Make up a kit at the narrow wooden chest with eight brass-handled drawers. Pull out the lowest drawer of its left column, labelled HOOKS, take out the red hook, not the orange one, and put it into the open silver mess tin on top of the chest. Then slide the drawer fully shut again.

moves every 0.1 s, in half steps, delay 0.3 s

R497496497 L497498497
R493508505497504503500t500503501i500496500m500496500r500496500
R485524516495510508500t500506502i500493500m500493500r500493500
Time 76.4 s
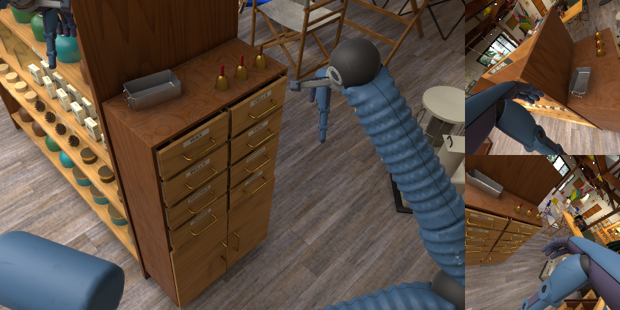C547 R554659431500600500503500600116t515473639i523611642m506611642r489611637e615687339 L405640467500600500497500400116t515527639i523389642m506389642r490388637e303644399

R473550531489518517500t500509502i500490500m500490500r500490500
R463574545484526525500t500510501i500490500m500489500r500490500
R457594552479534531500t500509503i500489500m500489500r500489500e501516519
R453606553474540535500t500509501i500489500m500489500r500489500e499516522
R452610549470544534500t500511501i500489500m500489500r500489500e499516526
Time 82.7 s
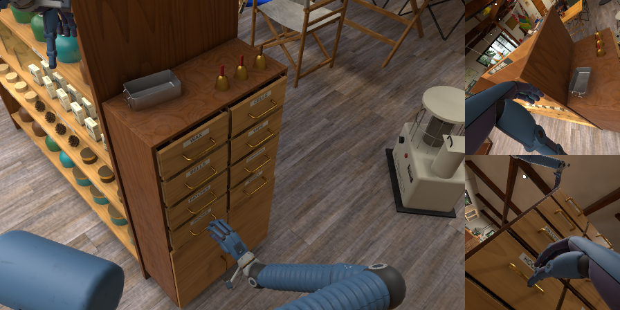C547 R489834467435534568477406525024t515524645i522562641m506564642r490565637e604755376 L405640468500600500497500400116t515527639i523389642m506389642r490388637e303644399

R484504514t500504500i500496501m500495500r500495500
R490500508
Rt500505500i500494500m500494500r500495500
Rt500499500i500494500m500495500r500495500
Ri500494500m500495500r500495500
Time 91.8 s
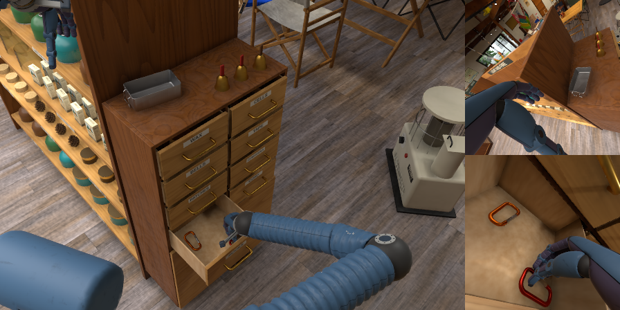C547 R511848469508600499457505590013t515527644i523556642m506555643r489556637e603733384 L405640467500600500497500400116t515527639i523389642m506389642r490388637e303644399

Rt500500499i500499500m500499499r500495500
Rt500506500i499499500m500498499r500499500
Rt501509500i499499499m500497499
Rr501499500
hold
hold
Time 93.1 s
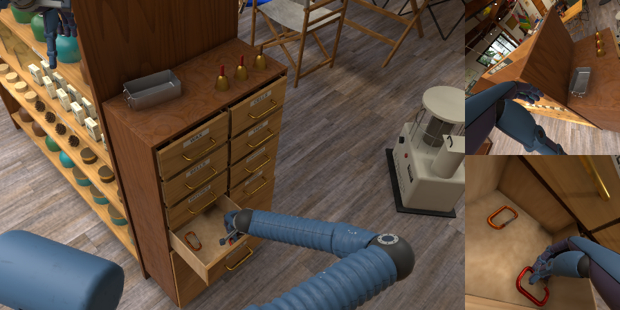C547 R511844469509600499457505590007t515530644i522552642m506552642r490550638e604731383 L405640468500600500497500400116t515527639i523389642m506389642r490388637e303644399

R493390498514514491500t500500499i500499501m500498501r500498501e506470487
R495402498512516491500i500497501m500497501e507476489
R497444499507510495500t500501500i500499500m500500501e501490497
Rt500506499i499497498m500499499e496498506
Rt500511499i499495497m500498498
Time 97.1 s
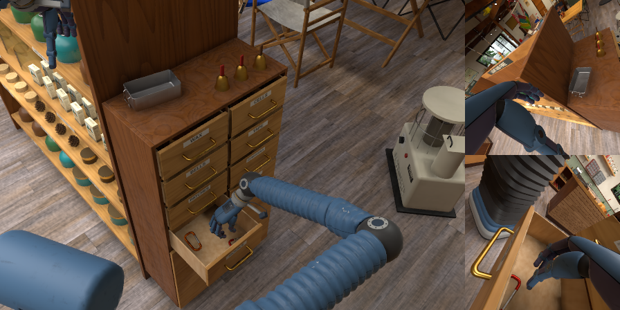C547 R505829464504600503410505458025t515521645i523562642m506562642r489563637e598727393 L405640467500600500497500400116t515527639i523389642m506389642r490388637e303644399

hold
hold
R502516495
R506534493e494514507
R507548491e494520507
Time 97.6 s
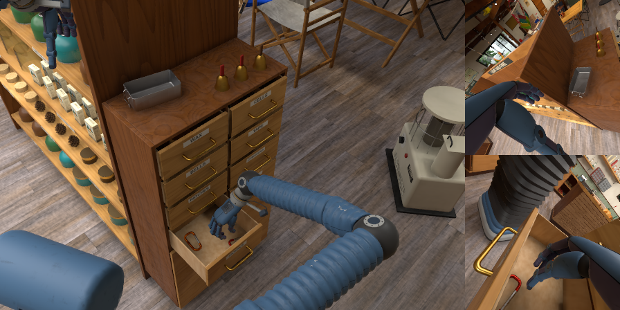C547 R505830464505600502412505452025t515521645i523562642m506562642r489563637e596728395 L405640467500600500497500400116t515527639i523389642m506389642r490388637e303644399

R507550491e494524507
R507550491e494526507
R504540494
R501532497 L497496497
R499526498
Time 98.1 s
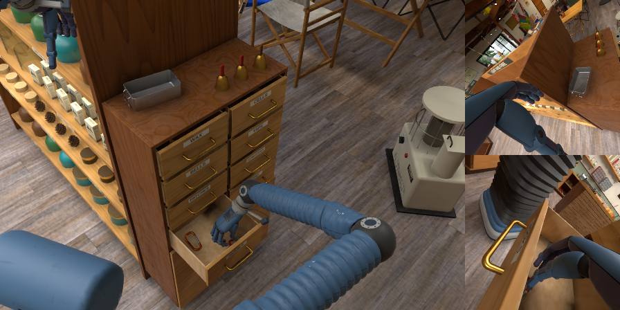C547 R507840463505600502412505452025t515521645i523562642m506562642r489563637e596731395 L405640467500600500497500400116t515527639i523389642m506389642r490388637e303644399

R499514498502500499500
hold
Rt500503499i500497500m500497500r500497500
Rt500504499i500496500m500495500r500495500
Rt500505500r500495500
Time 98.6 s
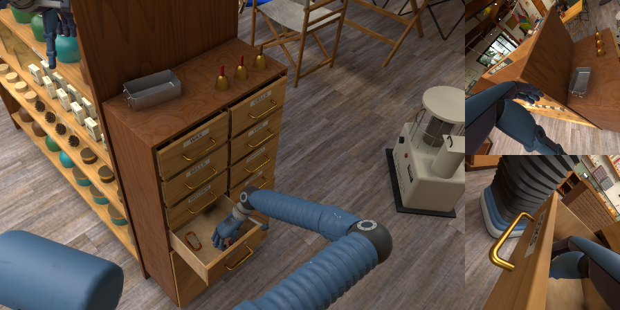C547 R508848462505600502412505452025t515521645i523561642m506562642r489563637e595735396 L405640467500600500497500400116t515527639i523389642m506389642r490388637e303644399

Rt500505500i500496501m500495500r500495500
R499502498t500505500i500497501m500495501r500495500
Ri500496501r500495500
Rt500505499i500495500m500495500r500495500
Rt500501500i500495500m500494499r500495500
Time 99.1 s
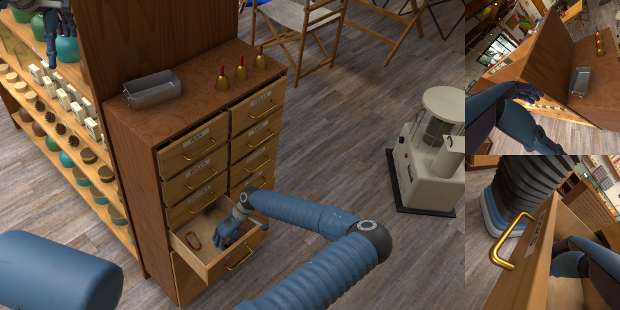C547 R507848462504600503412505452016t515526644i523557641m506557642r489557637e595735396 L405640468500600500497500400116t515527639i523389642m506389642r490388637e303644399

Rt500499500i500495500m500499499r500495500
Rt500503500i499499500m500499499
Rt501510500i499499499m500499499
Rt501514499i499497498m500497499
hold
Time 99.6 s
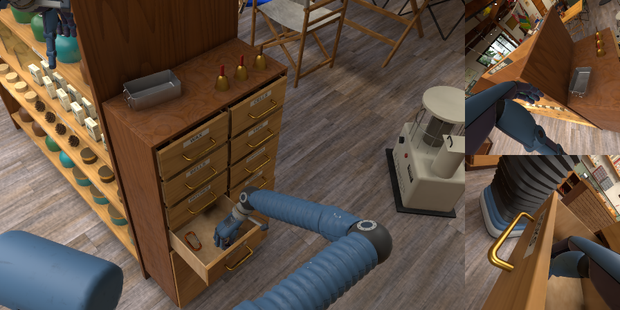C547 R507848462504600503412505452008t515528644i523551642m506551642r489548638e595735396 L405640467500600500497500400116t515527639i523389642m506389642r490388637e303644399

hold
hold
R497492499
R496482501
R494468502
R495458504e498480505
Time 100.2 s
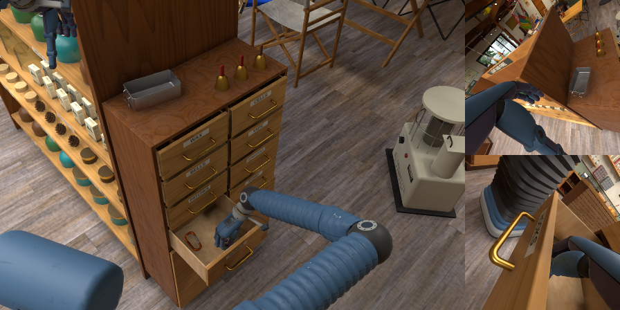C547 R507848462505600503412505452006t515531644i523552641m507552642r489547637e595735396 L405640467500600500497500400116t515527639i523389642m506389642r490388637e303644399

R493448505t501509500i499495498m499495498
R491442505
R491442505
R492442507e496482506
R491448505e496480506
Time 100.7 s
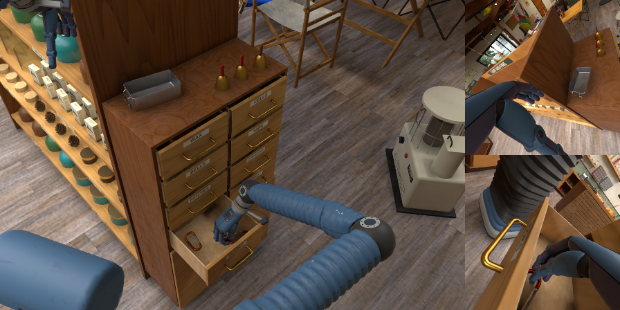C547 R506839464505600503412506452006t515531644i523553642m506552643r489547637e596731396 L405640467500600500497500400116t515527639i523389642m506389642r490388637e303644399

R492458503e496484506
R494474502
hold
hold
hold
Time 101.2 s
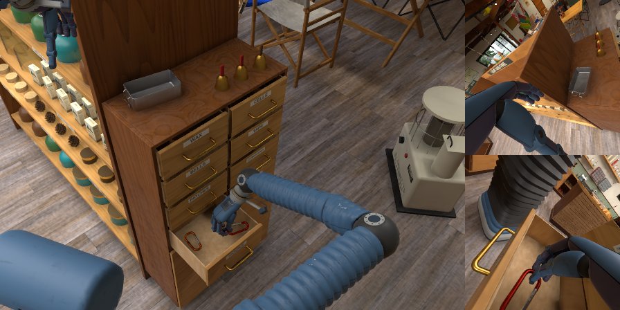C547 R505827465505600503412506452006t515531644i523553642m506552643r489547637e596726395 L405640467500600500497500400116t515527639i523389642m506389642r490388637e303643399

R501476496
R502452495
R504426492498498501500e509476488
R507410491494498500500e505468492
R509396488489496500500e504464492
R509388488485494501500e504466492
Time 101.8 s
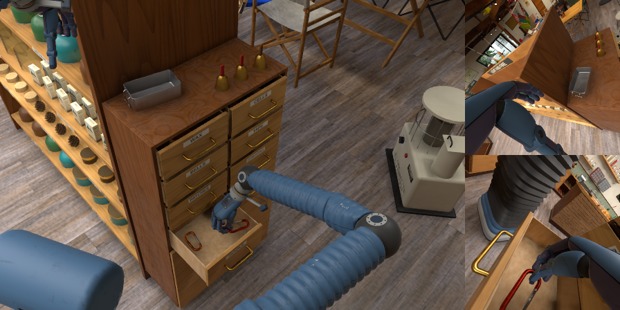C547 R505822465505600503412505452006t515531644i523553642m506552643r489547637e597724394 L405640468500600500497500400116t515527639i523389642m506389642r490388637e303643399

R508384493485494501500e496466501
R506388493487492500500e495470504
R500384500490490502500e491464510
R497382503492488503500e487464511
R495380508494488502500e484462514
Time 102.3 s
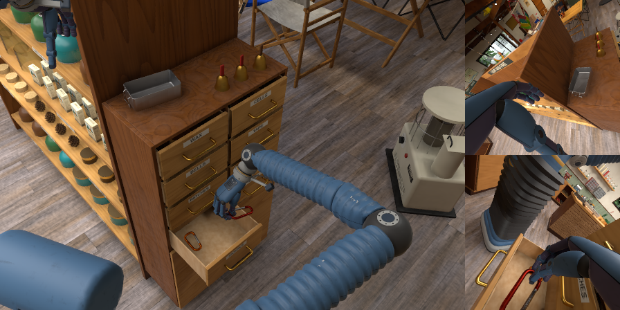C547 R507796462504600494414500448006t515531644i523553642m506552643r489547637e599715390 L405640467500600500497500400116t515527639i523389642m506389642r490388637e303643399

R492386507496490501500e484466514
R488386509499490503500e482464515
R486384509501492502500e480462516
R483386511503494501500t500510500e478460516
R480384509504496499500e475456518
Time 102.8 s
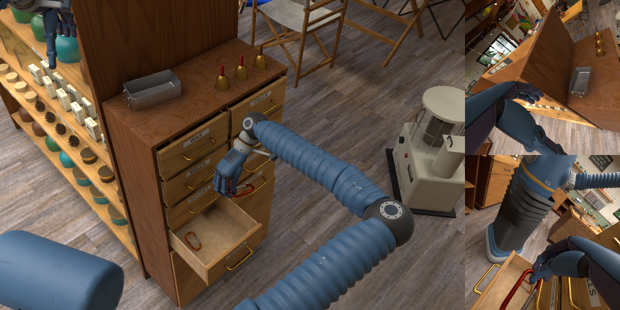C547 R507766463502599489420495440006t515531644i523553642m506552643r489547637e597705391 L405640467500600500497500400116t515527639i523389642m506389642r490388637e303644399

R477386508504498499500e473456518
R473388508506500498500e471456519
R466388512507504495500e467452521
R459392515506506493500e458448526
R451400522506508493500e450446531
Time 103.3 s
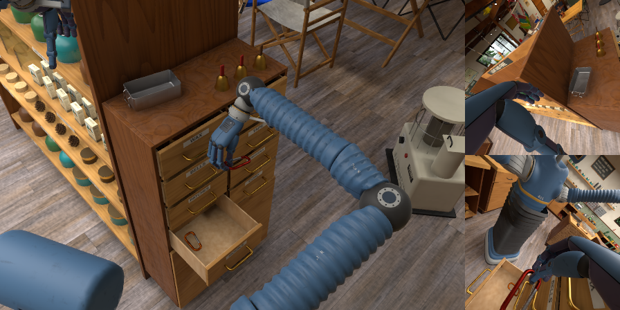C547 R504739466502600491423496436006t514531645i523553642m506552643r489547637e592693394 L405640467500600500497500400116t515527639i523389642m506389642r490388637e303644399

R441406530508508493500e441446536
R432416540509506495500e432448542
R425426546507506495500e422454550
R421438552505506496500e416462554
R417448558506506498500e410468556
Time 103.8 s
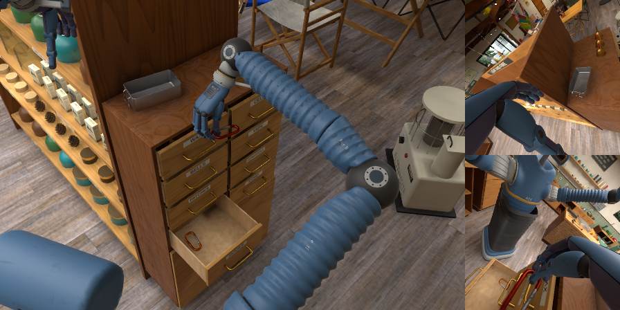C547 R492709473506600497420503440006t514531645i523553642m506552643r489547637e581679400 L405640467500600500497500400116t515527639i523389642m506389642r490388637e303644399

R414460561504504501500e405476556
R412466562503504503500e403484555
R412474562503504503500e401492555
R413478564502504506500e398498554
R414482561501504508500e398504552
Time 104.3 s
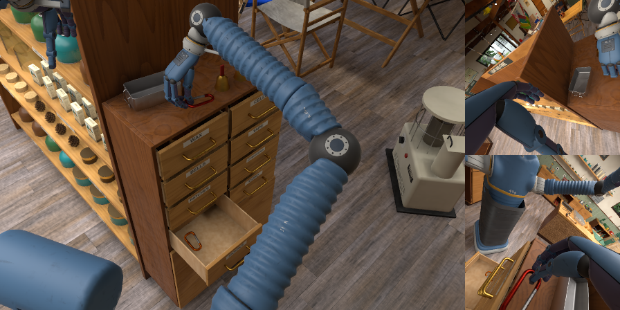C547 R472694488508600501417507445006t514531645i523553642m506552643r489547637e560668413 L404640468500600500497500400116t515527639i523389642m506389642r490388637e303643399

R419486557501506508500e403512548
R434490546501504508500e420522542
R454492532500502506500e440532535
R480496514501502504500e468528524
L505496496
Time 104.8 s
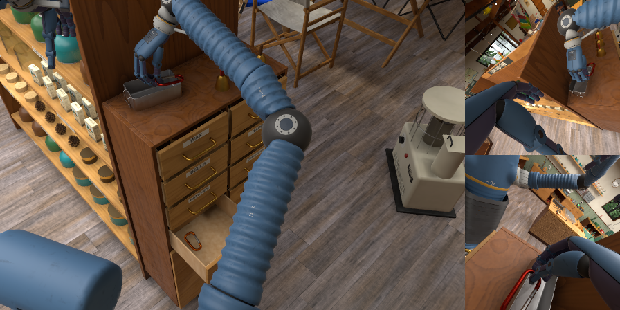C547 R448689505503600500414503448006t514531645i523553642m506552643r489547637e534667426 L404640468500600500497500400116t515527639i523389642m506389642r490388637e303643399

R503496497
hold
hold
hold
hold
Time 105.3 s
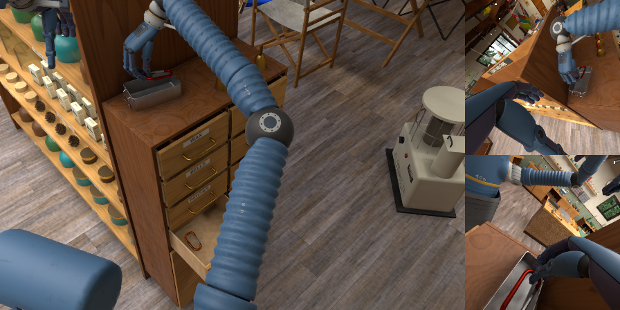C547 R442689510500600500414500450006t514531645i523553642m506552643r489547637e528671430 L404640467500600500497500400116t515527639i523389642m506389642r490388637e303643399

R505498496
hold
R505496496
hold
hold
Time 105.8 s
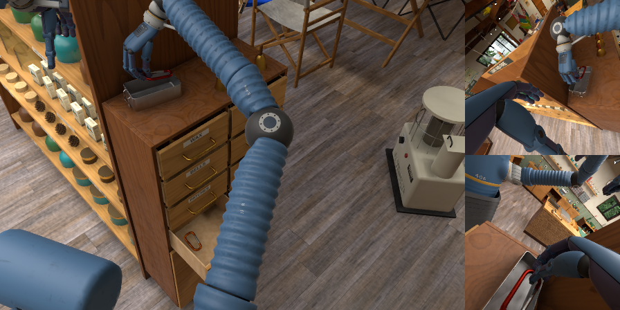C547 R442689510500600500414500450006t514531645i523553642m506552643r489547637e528671430 L404640468500600500497500400116t515527639i523389642m506389642r490388637e303643399

R507512502496502506500t501510499i499496499
R512528504493506511500
R513544506495506510500
R507548502498502505500
R503550497e511554517
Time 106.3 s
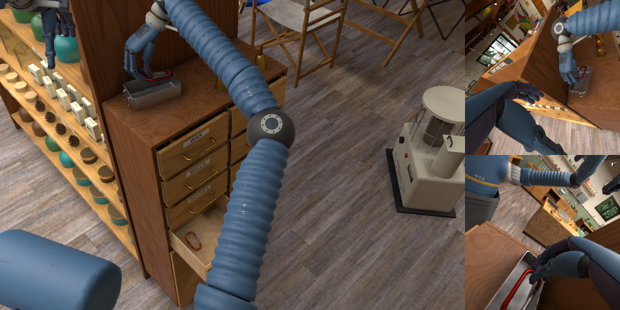C547 R442690510499600499413499450006t514531645i523553642m506552643r489547637e529672430 L404640467500600500497500400116t515527639i523389642m506389642r490388637e303643399

R501546497e509548514
R501540497e506536511
R501528497e502520506
R501514496
hold
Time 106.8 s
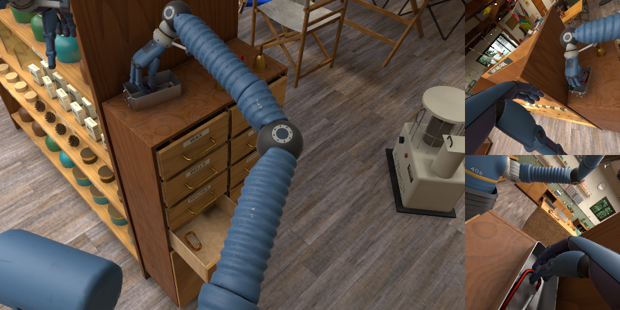C547 R443704511494600497412494452006t514531644i523553642m506552643r489547637e535683433 L404640468500600500497500400116t515527639i523389642m506389642r490388637e303643399

hold
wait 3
R501494497
hold
hold
hold
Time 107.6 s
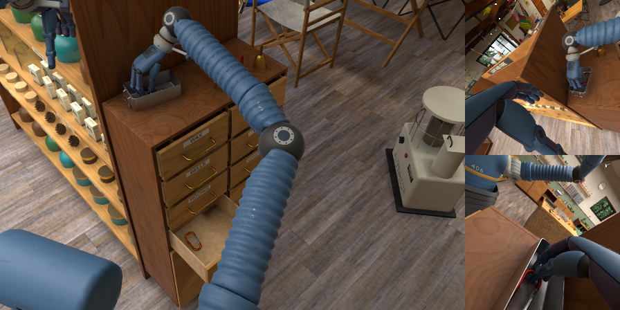C547 R443708511494600497412494452006t515532644i523553642m506552643r489547637e536685433 L404640468500600500497500400116t515527639i523389642m506389642r490388637e303643399

R501492497t500505500i500498499m500498499
R501484497t500499500i500499500m500499500
R501472496i500501500m500501500r500501500
R501460496
R501442496t500499500i500502500m500502500r500502500e475478501
R501428497i500502500m500503500r500503500e468470499
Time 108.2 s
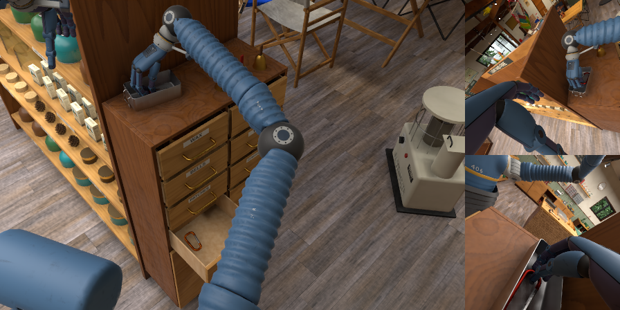C547 R443706511494600497412494452007t514531644i523553642m506553643r489547637e536685433 L404640468500600500497500400116t515527639i523389642m506389642r490388637e303643399

R501420497t500494500i500505500m500506499r500510500e463470499
R501422497r500511500e461470499
R501434497e463472499
R501450497
R503474497
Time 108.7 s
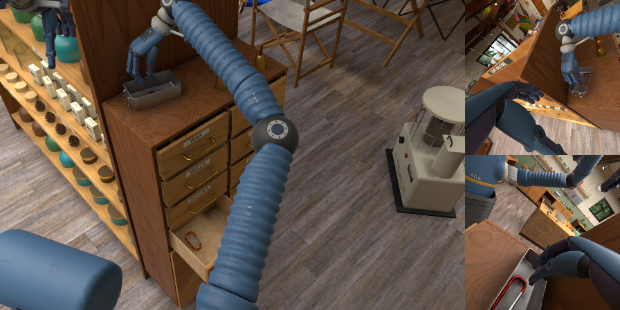C547 R443691511494600497412493452013t514528644i523556642m506556643r489552637e531678432 L404640467500600500497500400116t515527639i523389642m506389642r490388637e303643399

hold
hold
hold
hold
R519502487500502500500
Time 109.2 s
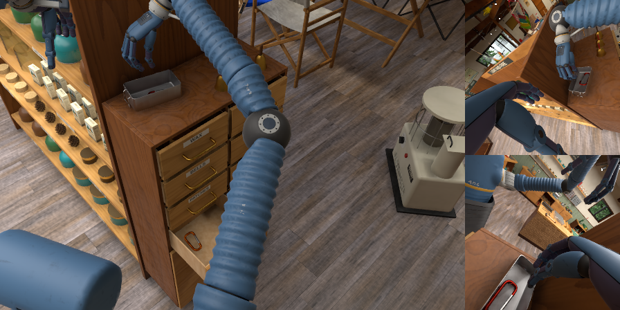C547 R443681511494600497412493452020t514525644i523559642m506560642r489560637e526673431 L404640468500600500497500400116t515527639i523389642m506389642r490388637e303643399

R540510475499502498500
R564518460501502496500e573514480
R577522448500504494500e589514470
R585526441498504494500e594518466
R584532439496502495500e591524464
R581536441496502495500e588526461
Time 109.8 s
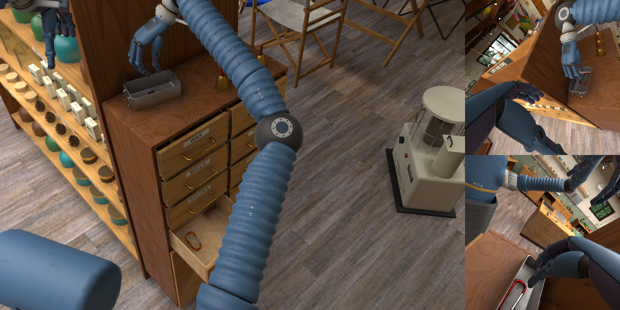C547 R450684507496600497412495453020t514525644i523559642m506560642r489560637e536674428 L404640468500600500497500400116t515527639i523389642m506389642r490388637e303643399

R579536441494502496500e582528462
R581540441494502496500e580532458
R579544443494502496500e576534457
R578546446493500498500e572536457
R576548447491500499500e567538456
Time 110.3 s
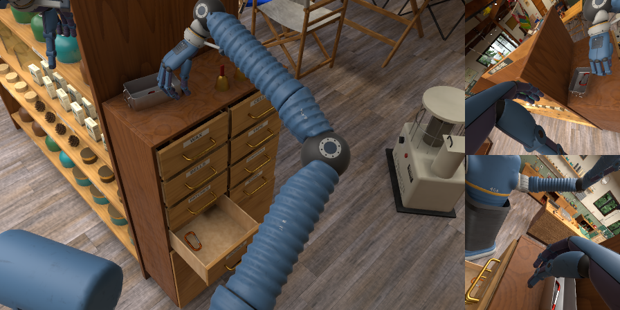C547 R472693491501600495410499456020t514524644i523559642m506560642r489560637e562679417 L404640467500600500497500400116t515527639i523389642m506389642r490388637e303643399

R576554447491502499500e565538455
R573558450493502498500
R570562453493504498500
R565568455492504501500
R559572457492506501500e552548451
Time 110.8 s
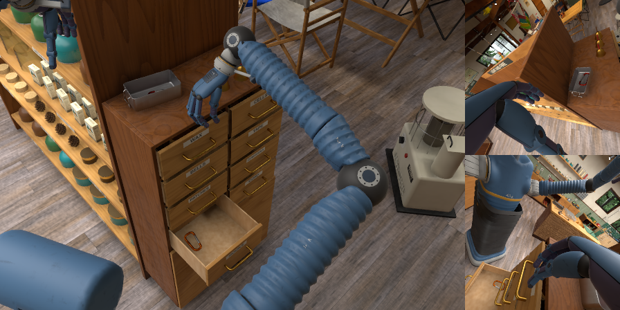C547 R493707477503599489410498457020t514524644i523559642m506560642r489560637e582687403 L405640467500600500497500400116t515527639i523389642m506389642r490388637e303644399

R555576459494506500500e549542448
R549582461494508502500e545546449
R546586462495510504500e542548451
R542590463495510504500e539546450
R538590465495510504500e535544451
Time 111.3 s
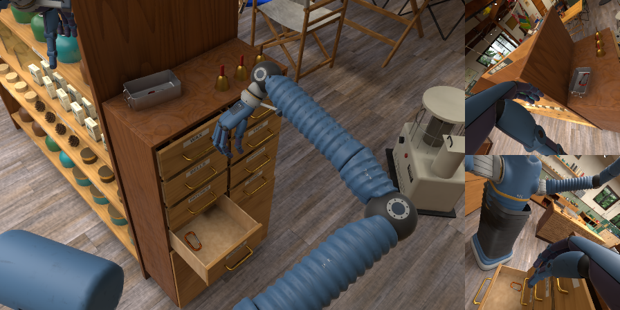C547 R510726465502599483408495461020t514524644i523559642m506560642r489560637e598699389 L405640468500600500497500400116t515527639i523389642m506389642r490388637e303643399

R534592464495510504500e532544452
R532594465497510503500e528542454
R531594467497510503500e523540458
R531592469495510504500e524536455
R531592469496510506500e520534456
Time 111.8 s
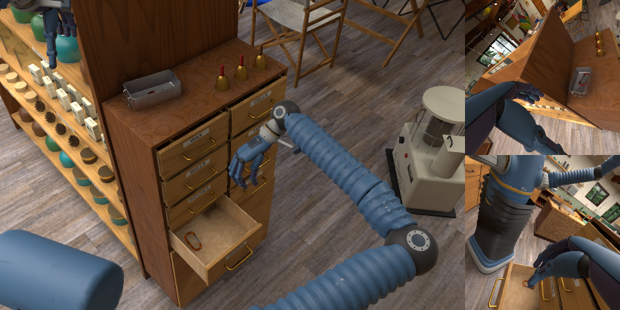C547 R521751455497598479405490470020t514524644i523559642m506560642r489560637e608711374 L405640467500600500497500400116t515527639i523389642m506389642r490388637e302643399

R533596467496510506500e516536462
R531592469498508505500e514528463
R531598467498508505500e513528465
R529598468498510505500e512528468
R527596469499510504500
